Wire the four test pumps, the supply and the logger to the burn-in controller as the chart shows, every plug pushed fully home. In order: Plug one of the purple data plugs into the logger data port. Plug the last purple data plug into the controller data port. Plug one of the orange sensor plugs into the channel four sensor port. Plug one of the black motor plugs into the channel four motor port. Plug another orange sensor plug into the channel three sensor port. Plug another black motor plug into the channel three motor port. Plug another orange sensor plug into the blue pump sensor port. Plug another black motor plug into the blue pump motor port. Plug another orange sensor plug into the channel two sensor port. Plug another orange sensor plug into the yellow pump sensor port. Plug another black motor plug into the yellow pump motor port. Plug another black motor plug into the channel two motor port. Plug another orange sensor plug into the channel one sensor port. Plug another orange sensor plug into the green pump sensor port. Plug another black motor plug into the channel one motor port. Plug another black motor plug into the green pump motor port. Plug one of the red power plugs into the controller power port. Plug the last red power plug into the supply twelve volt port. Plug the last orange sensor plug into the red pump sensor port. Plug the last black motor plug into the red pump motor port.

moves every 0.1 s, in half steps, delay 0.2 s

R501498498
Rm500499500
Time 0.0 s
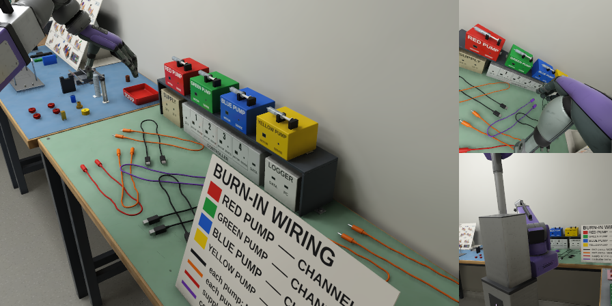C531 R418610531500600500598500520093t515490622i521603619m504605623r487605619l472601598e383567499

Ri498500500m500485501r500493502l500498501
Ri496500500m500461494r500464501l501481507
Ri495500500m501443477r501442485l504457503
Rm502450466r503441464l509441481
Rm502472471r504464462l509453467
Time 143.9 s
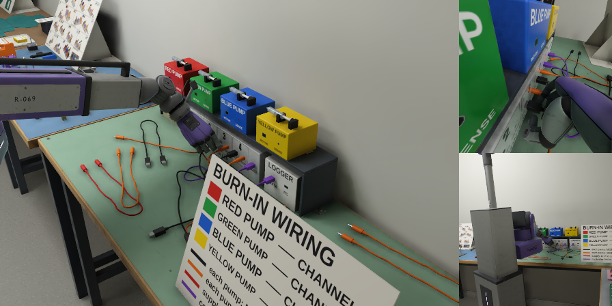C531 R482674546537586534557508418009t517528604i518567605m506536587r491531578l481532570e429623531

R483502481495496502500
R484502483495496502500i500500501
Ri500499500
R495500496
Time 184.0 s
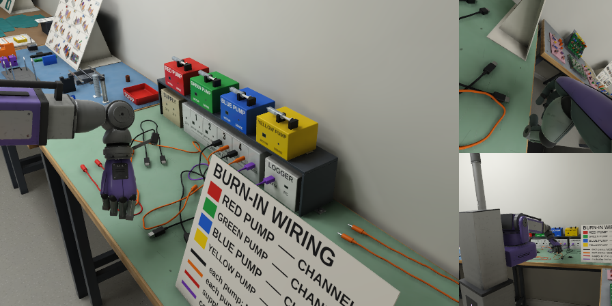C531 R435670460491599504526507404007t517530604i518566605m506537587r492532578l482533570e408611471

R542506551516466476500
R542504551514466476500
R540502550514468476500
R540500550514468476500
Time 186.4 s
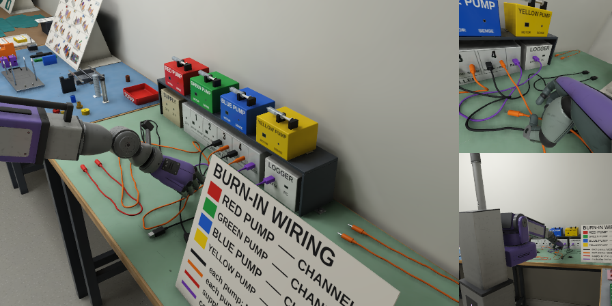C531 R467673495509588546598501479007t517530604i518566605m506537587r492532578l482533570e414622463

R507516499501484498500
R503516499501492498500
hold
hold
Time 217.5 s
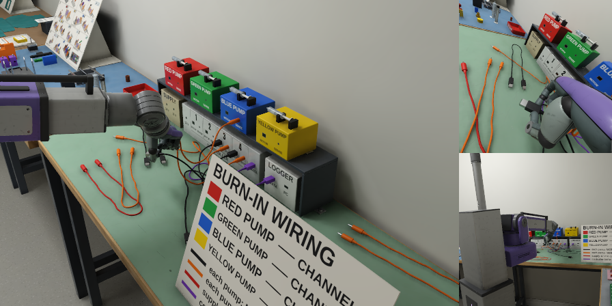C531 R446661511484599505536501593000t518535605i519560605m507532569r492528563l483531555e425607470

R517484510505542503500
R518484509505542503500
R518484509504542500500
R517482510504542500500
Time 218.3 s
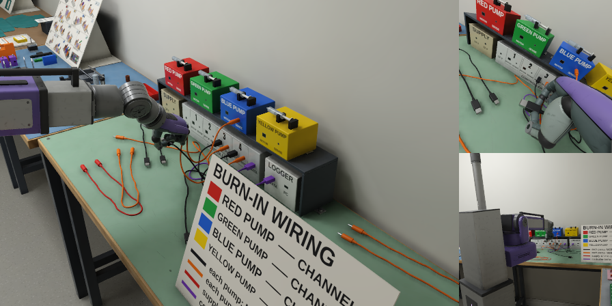C531 R453656516488597520579498561000t517535604i519560605m507533570r492528563l483531556e418605473

R516482508504542502500t502518489i504483488
R516482508504542502500t502519488i504481487
R516482508506542501500t503520487i504481486
R515482510506542501500
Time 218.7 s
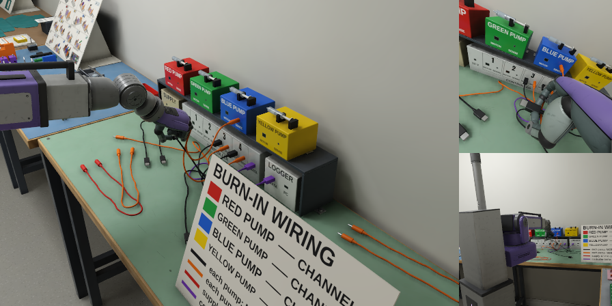C531 R457653518493597525593497536000t517535604i519559604m507533570r492528563l483531556e415602478

R514480507508542502500
R513480506508542502500
R513480506508542502500
R512480508510542503500
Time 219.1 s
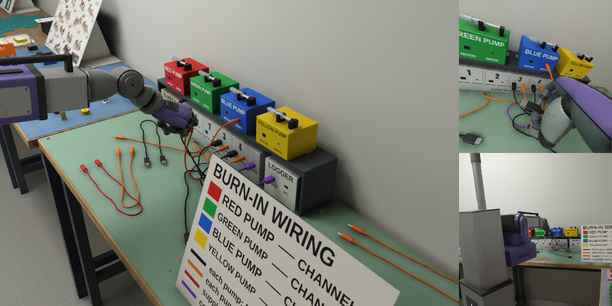C531 R461649521501595531600498504000t517535604i519559604m507533570r492528563l483531556e412600486

R512480508510540503500
R511480505511540501500
R511480505512540499500
R511480505513542500500
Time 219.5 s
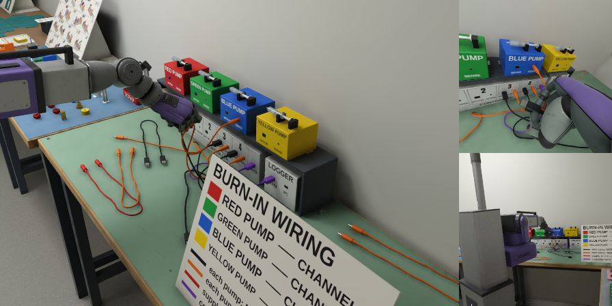C531 R463646522508593535598500480000t517535604i519559604m507533570r492528563l483531556e412598491

R513482506512542499500
R514482509512540497500
R514482509512540497500
R516482508512540497500
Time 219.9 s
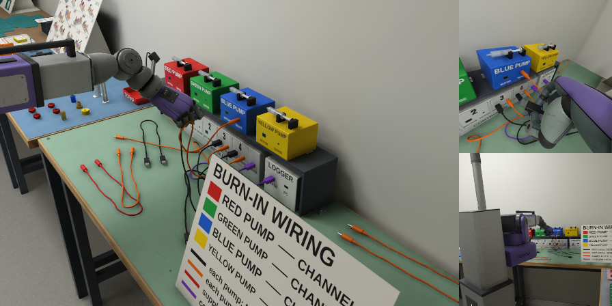C531 R466642524520590539587502450000t517535604i519559604m507533570r492528563l483531556e412595499

R517484510510540498500
R522488515507542499500t503519488i504482488
R532500522500540504500t502514491i503486491m500500499
R542512529492534512500t501510494i502490494
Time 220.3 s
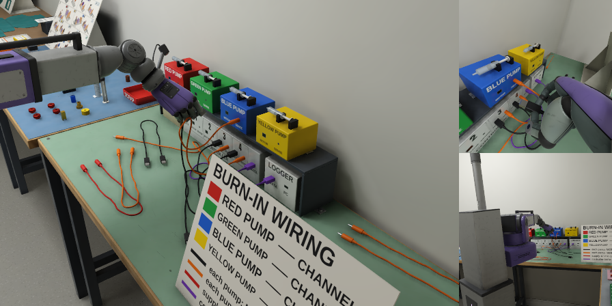C531 R470639526531587539572505431000t517535604i519559604m507533570r492528563l483531556e413594505

R543524530485522522500
R537530524483512527500
R526528515483506525500t501511494i502489494
R515520510489504519500t501510494m500500501
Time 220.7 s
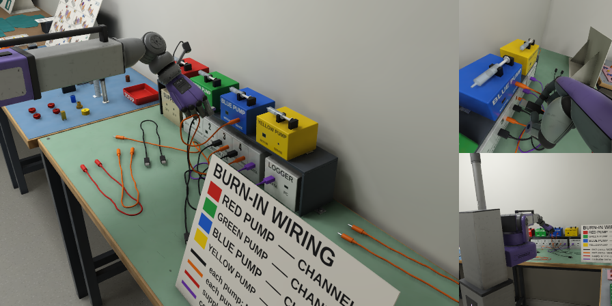C531 R478642532529592527556506417000t517535605i519560604m507532569r492528563l483531556e424594520

R507510503493502510500
hold
hold
hold
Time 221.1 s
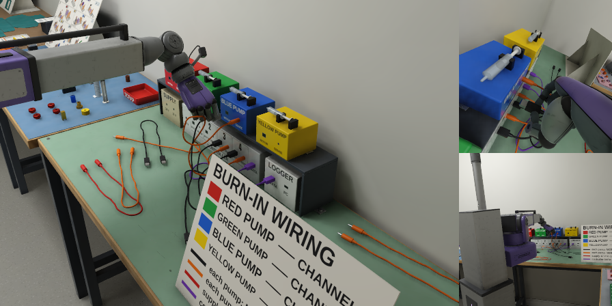C531 R480647533519596519553506416000t517535604i519560604m507532570r492528563l483531556e435596528

R512496508
R524496516501502498500
R525496517
R517498510
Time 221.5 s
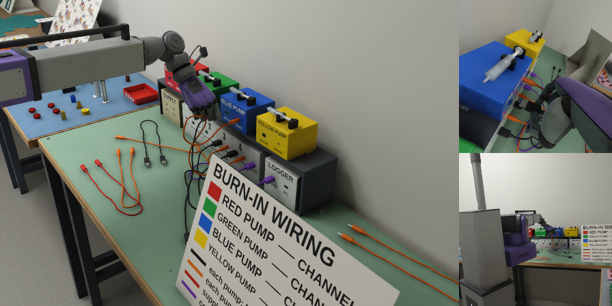C531 R482646534519596519553506416000t517535604i519560604m507532570r492528563l483531556e435596528

R509498504504502502500
R504498502505504503500
R502498501505504503500t502511494
Rt502513493i503487492
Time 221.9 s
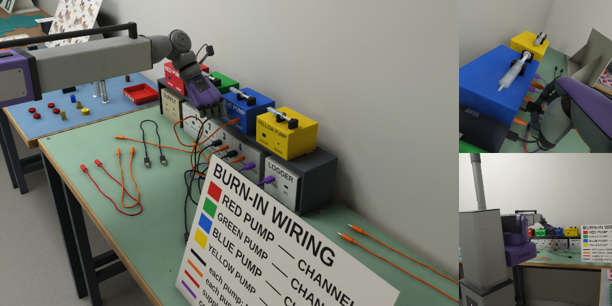C531 R485646537520596520552507415000t517535604i519560604m507532570r492528563l483531556e439596531

R501498498t502515491i503485490
Rt503517490i504483489
Rt503518488i504482487
Rt503520487i504481486
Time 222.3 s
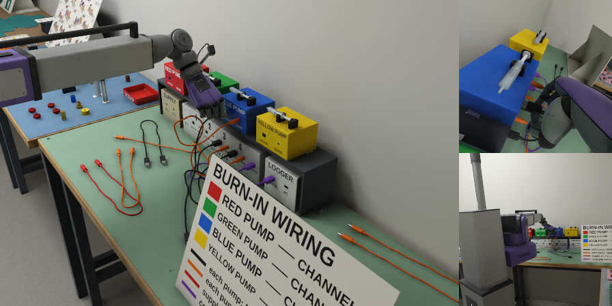C531 R485647537519596521550509414000t516535604i519560604m507532570r492528563l483531556e440595531

Rt504520487
hold
Rt505526481i506476480l501500502
R504496502501498498500t506530476i507473475r500501499
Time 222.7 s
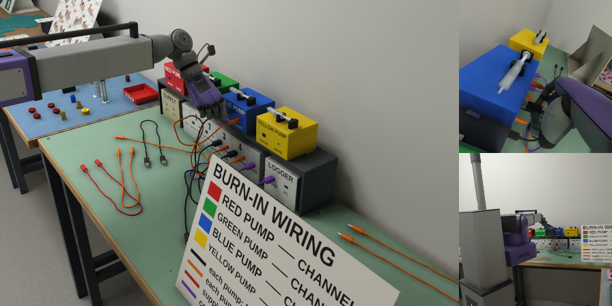C531 R485647537519596522550509414000t516535604i519559604m507532570r492528563l483531556e440595531

R505496503502496496500t506530475
R507498503503496495500
R509498504501498494500
R510498507498498490500i507473474
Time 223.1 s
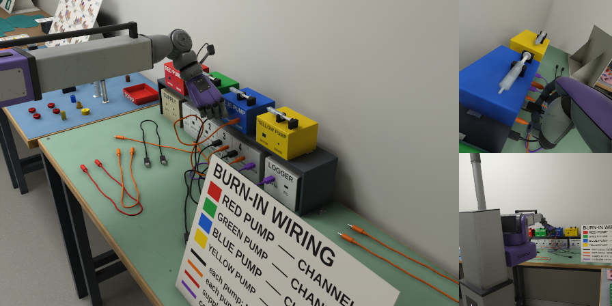C531 R486646537520595523552509415000t516535604i519559604m507532570r492529564l483531556e440595531

R510498507498500490500
R510498507502502492500
R512498508506504496500
R514498509511506501500
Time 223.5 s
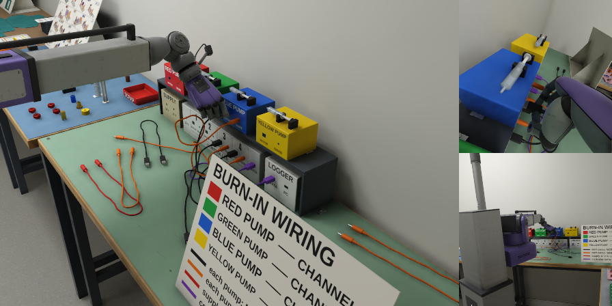C531 R486646538526594523552506415000t515537604i519560604m507532570r492529564l483531556e438597531

R515498510512506503500
R515498510509506504500
R514500507505506503500
R513498506
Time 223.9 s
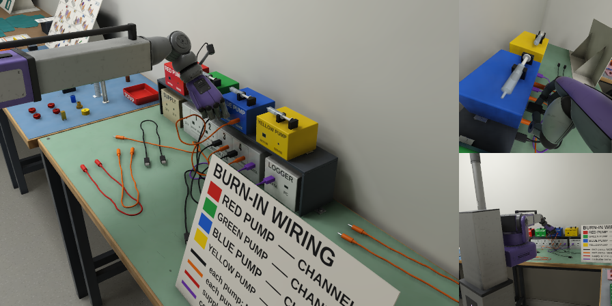C531 R488647539526593528548512413000t514537604i519560604m507532570r492529564l483531556e439596530

R513498506498500499500
hold
hold
R502498501496490498500
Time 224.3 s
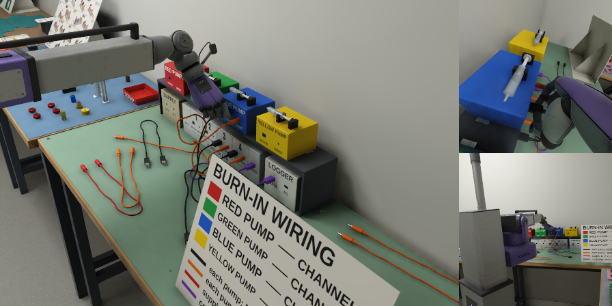C531 R488646539526592528547513412000t513537604i519561604m507532570r492529564l483531556e441596531

R495496496493480497500t507523484i505477482r500500499l500500501
R495496496493482497500t502509495i502491495l500500501
Rt498500499i500501500r499500500l501500500
Rt498500499r499500500l501500500
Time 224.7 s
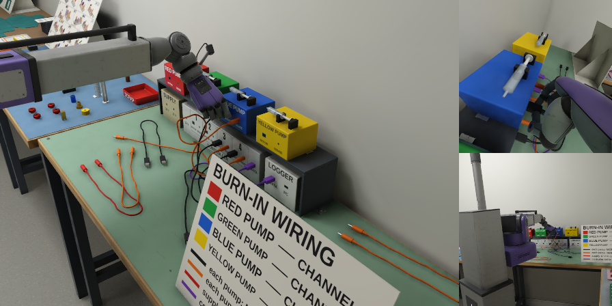C531 R488647539526593527554510416000t515537604i519561604m507532570r492529564l483531557e439597530

Rt498499499i499500500r500500499
Ri500500499r500500499
Rt499497499i500502500
Rt500493501i499505500m500501505r500500503l500500504
Rt503493501i499505501m500502510l500500509
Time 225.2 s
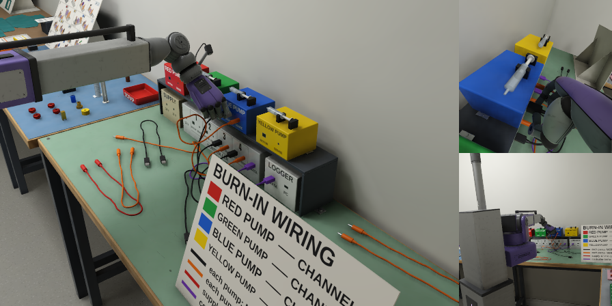C531 R488646539525593527555509417000t513535604i518564604m507532570r492529564l483531556e438597529

Rt504496500i499502500m500502511r499501509l500500506
Ri500499500m499502509l500501508
Rm499502507l500501506
Rt501501500m500501503r500501503l500501505
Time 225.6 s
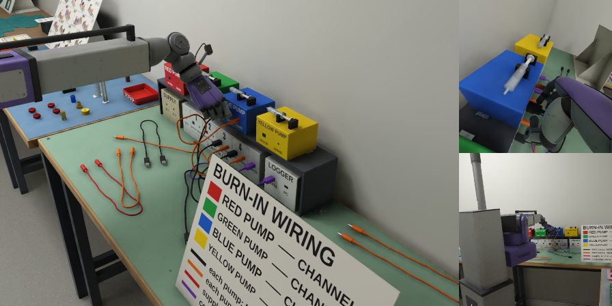C531 R487646539525593527555509417008t516528604i517568605m507534581r492529572l482531563e438597529

Rm500501503r500501503
Rl500501502
Rr500501501l500501502
R491488491l500501502
R477470483
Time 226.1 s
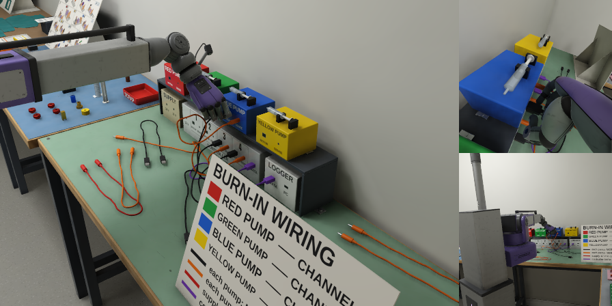C531 R487646539525593527555509417008t517529604i518567605m506536586r491531578l482532569e438597529

R463456462496494503500
R451454436490486506500
R449460416486478511500t500501500
R455472410482472514500t501504499i501496499m500500498r500499498l501500499
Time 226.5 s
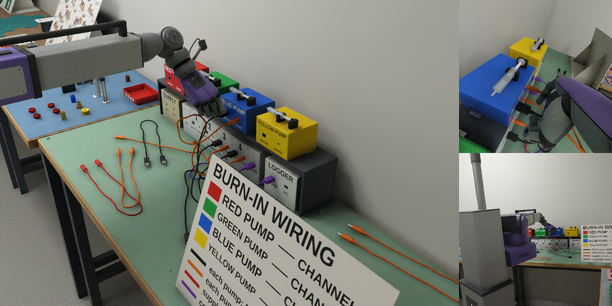C531 R483641534524594526557508418007t517529604i518567605m506536587r491532578l482532570e435593526

R458478407479468516500t500501500i500499500m500501500r500499500l501500501
R456476401477466516500t500499500r500499500
R453472398479468516500r500501500
R451472399479468516500r500500499
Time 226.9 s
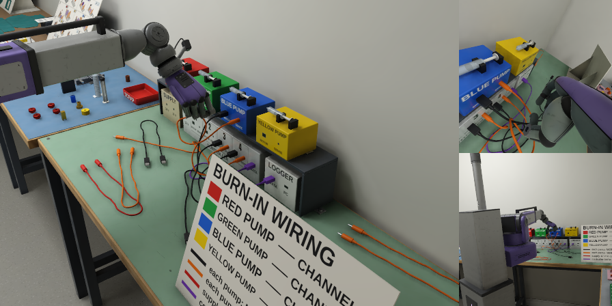C531 R473636516510598517572505430005t517531604i518565604m506536586r491531578l482532570e427586510

R450472401479468516500
R451474403480468515500
R459476418482474514500
R469480439487480509500
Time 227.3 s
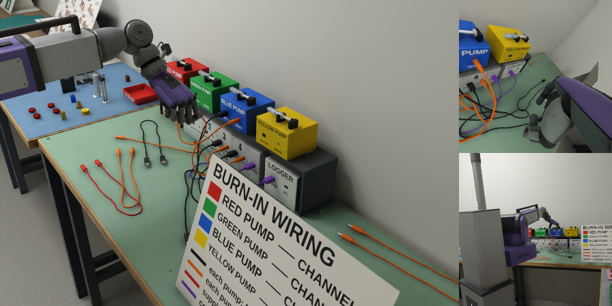C531 R463631496497600504585504447007t517529604i518566605m506536586r491531578l482532571e420581493

R481488462490488506500
hold
hold
hold
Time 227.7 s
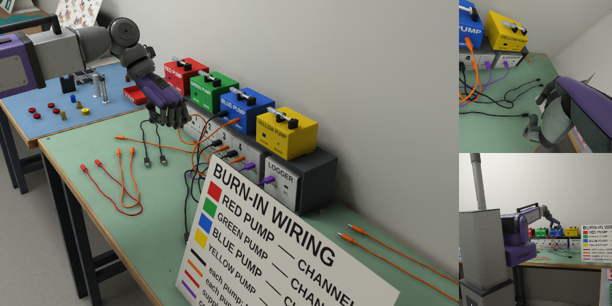C531 R457627485492600495591505458007t517529604i518566605m506536586r491531578l482532571e414577482

R499498497
B501500500
B507503500
B519509500
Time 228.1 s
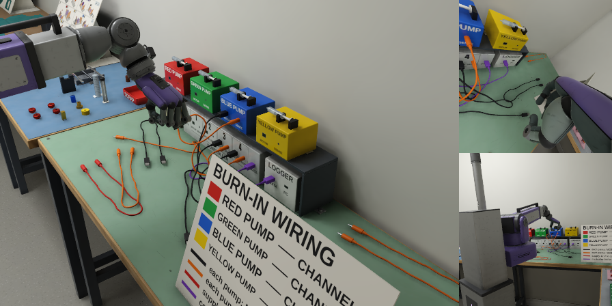C531 R457627485491599494591505458007t517529604i518566605m506536586r491531578l482532571e414577482

B533516499
B544521499
B551525499
B553526500
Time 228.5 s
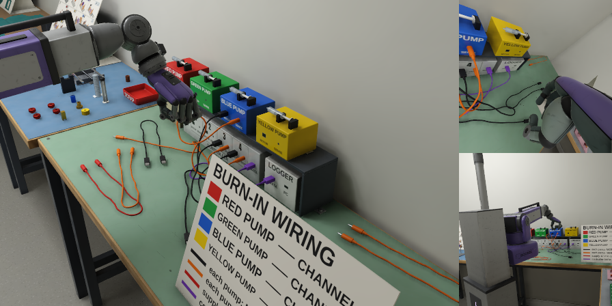C531 R466627491492599495590505458007t517529604i518566605m506536586r491531578l482532571e421577486

B550524499
B544520499
B535516499
B522510500
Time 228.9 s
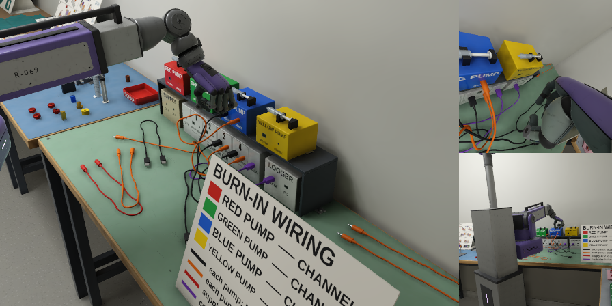C531 R486628505491599494590506457007t517529604i518566605m506536586r491531578l482532571e440577501

hold
hold
hold
hold
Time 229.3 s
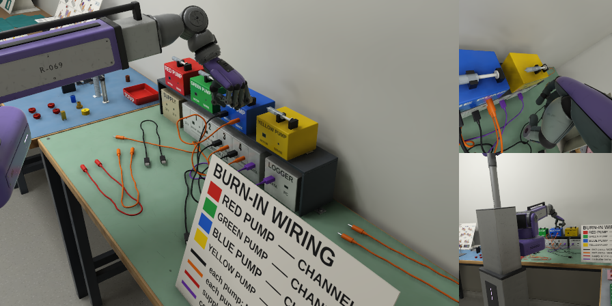C531 R492627510491599494590506457007t517529604i518566605m506537586r491531578l482532571e449577507

hold
hold
hold
R513498477496494498500
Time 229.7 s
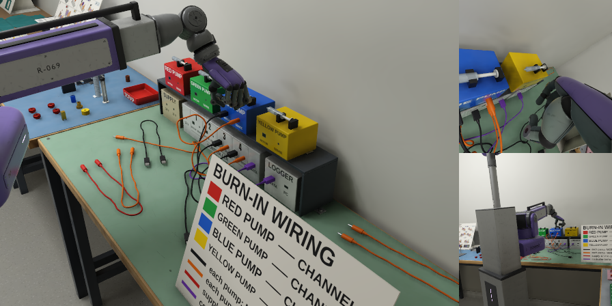C531 R493627510491599494590506457007t517529604i518566605m506537586r491531578l482532571e449577507

R530500455494486499500
R550502431490478498500
R563504417486472496500
R571506412485468495500
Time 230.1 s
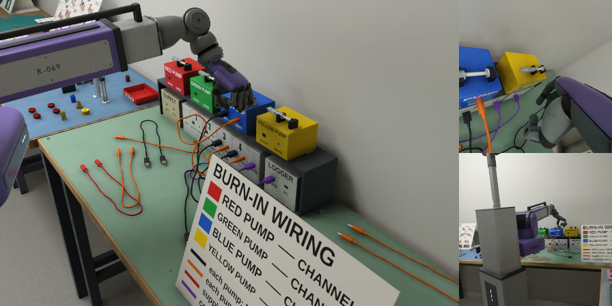C531 R497628505492599491593504463007t517529604i518566605m506536586r491531578l482532571e451578504

R574512409483466494500
R575518412483466494500
R577526417483466494500
R581536423483466494500
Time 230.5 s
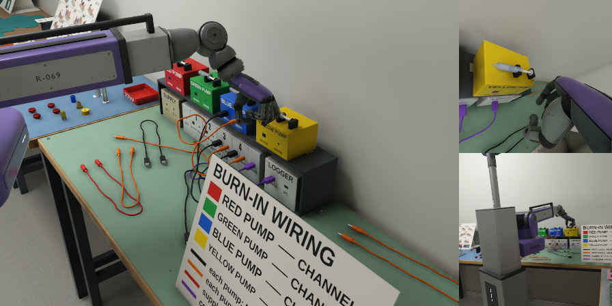C531 R511630487498598479599499484007t517529604i518566605m506537586r491531578l482532571e460580490

R583544428483466494500
R583554437484464497500
R582562444482464496500
R580570452482464496500
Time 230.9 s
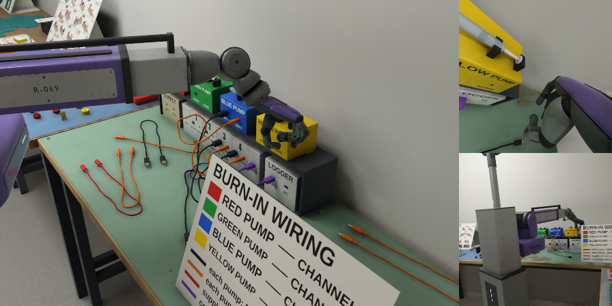C531 R528637472506595469600496507007t517529604i518566605m506537586r491531578l482532571e471588477

R579576460480466495500
R578580466480464495500
R575584471480464495500
R569586475480466495500
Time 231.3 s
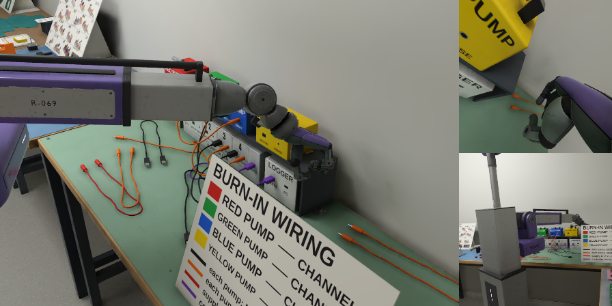C531 R544651463517590459595497531007t517529604i518566605m506537586r491531578l482532571e484600468

R562586481481470493500
R544572487486476496500
R525554494493486497500
R509530495
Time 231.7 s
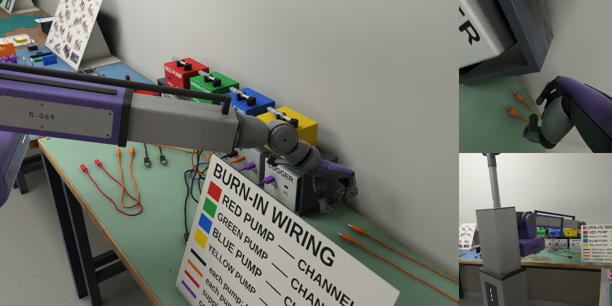C531 R559669458530583453585500553007t517529604i518566605m506537586r491531578l482532571e498620461

hold
hold
hold
hold
